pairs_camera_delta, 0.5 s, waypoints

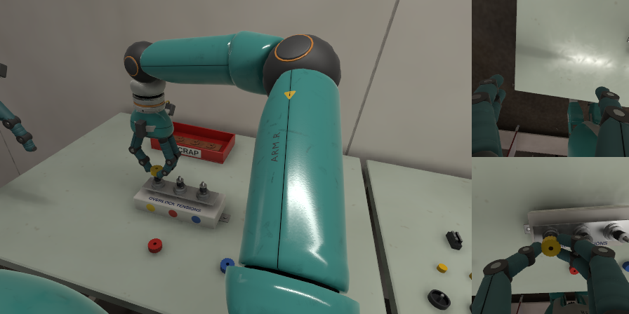R -180 25 632, -7 83 55, 96 22 -20, 19, tips 0 -19 145, 12 17 146, -12 16 145. L -475 -34 548, -6 84 55, 99 14 -9, 126, tips 0 75 145, 12 -74 147, -12 -74 147. Base. Camera 482, 6 -83 -55

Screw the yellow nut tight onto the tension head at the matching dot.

R: position x=+1 y=-1 z=+0 rotation rx=-0.2 ry=+1.4 rz=+1.0 grip=-14 thumb thumb_x=+0 thumb_y=+1 thumb_z=+0 index index_x=+0 index_y=+0 index_z=+0 middle middle_x=+0 middle_y=+0 middle_z=+0 | L: position x=+0 y=+0 z=+0 | base forward=+0 left=+0 turn_left=+0.0
